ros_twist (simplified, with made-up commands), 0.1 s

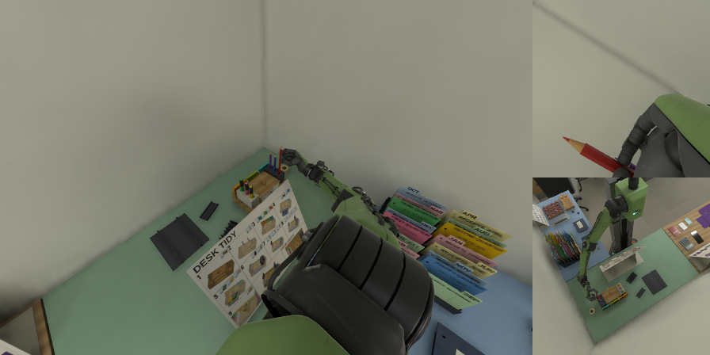R 485 -585 218, 76 64 9, 64 -77 2, 0, tips 18 35 106, 19 55 108, 7 44 64, -10 42 57. Base. Head -49 46. Camera 103 -61 740, 46 -52 -72, -75 -66 0

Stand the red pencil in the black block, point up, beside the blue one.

twist: {linear: {x: 0.000, y: -0.001, z: -0.041}, angular: {x: 0.00, y: 0.00, z: 0.00}}
gripper: {position: 0.000}
thumb: {thumb_x: 0.000, thumb_y: 0.000, thumb_z: 0.000}
index: {index_x: 0.000, index_y: 0.000, index_z: 0.000}
middle: {middle_x: 0.000, middle_y: 0.000, middle_z: 0.000}
ring: {ring_x: 0.000, ring_y: 0.000, ring_z: 0.000}
cmd_vel: {linear: {x: 0.000, y: 0.000}, angular: {z: 0.00}}
head: {pan: 0.00, tilt: 0.00}
